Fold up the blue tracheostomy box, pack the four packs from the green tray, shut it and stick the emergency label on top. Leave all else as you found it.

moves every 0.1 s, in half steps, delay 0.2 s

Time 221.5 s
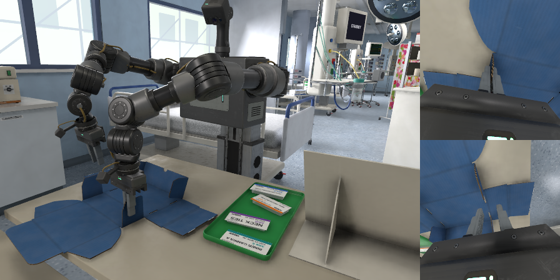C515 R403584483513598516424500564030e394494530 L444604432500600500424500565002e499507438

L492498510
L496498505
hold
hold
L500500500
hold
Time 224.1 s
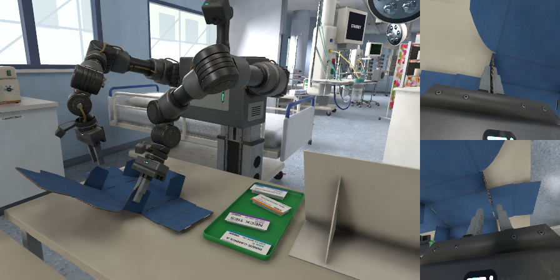C515 R403584483513598516424500564030e394494530 L446598440461579454424500565002e503502436

R507536503
R508548505
R509552503 L499502498498500501500
R508550505
R509548506502502499470
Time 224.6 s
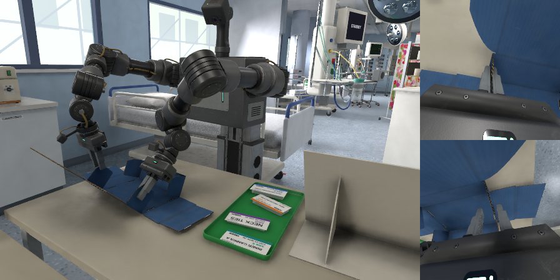C515 R404590483513598516424500564030e393498530 L447597442452568444424500565002e496505441

R505530504
hold
hold
hold
L498500501
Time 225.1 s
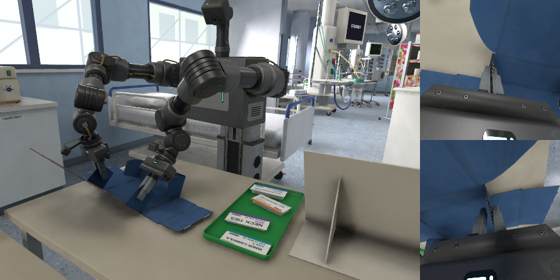C515 R405599484514598516424500565008e393504529 L447597442452568444424500565002e496505441

L498500501498500501526
hold
hold
hold
L505496504
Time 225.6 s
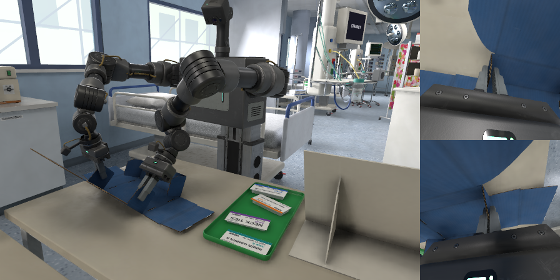C515 R405599484514598517424500565002e393504529 L447597442453567443424501565019e495505441

L522472526e477464527
R500502500497500502500 L537446547503496501517e445416571
R503502505488500510500 L539442546515474502500e445388588
R505504511479500518500 L533456533532446501533e479404556
R508504512472500523500 L530466524542430502500e512428516
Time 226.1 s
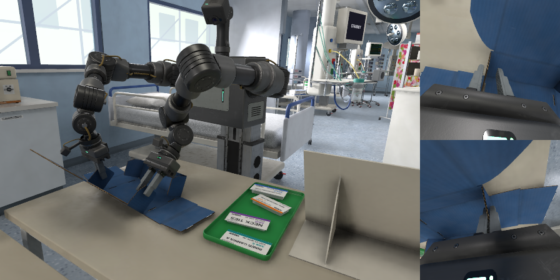C515 R405599484514598517424500565002e393504529 L451593446452568444424499565028e490498447

R510506508472498523500 L528468522544428502530
R512506507473498524500e478488528 L527470520545428504500
R511508510472500523500e487490518 L527470523547428503520
R509508511472500523500e492500510 L529470527547426503500
R508510512474500522500 L527472528547428503500
